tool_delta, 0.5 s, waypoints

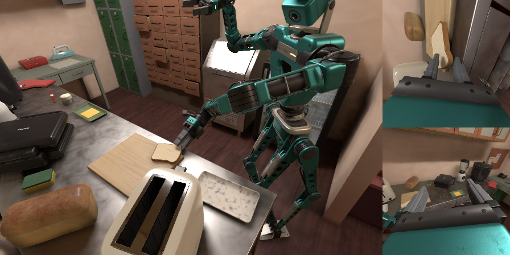R -11 99 1070, -89 7 -45, -45 -26 85, 94. L -83 558 635, -67 44 -60, 33 90 29, 35. Camera 589, -4 59 80, 100 6 0

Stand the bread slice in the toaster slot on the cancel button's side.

R500500500 L499495512500500500501
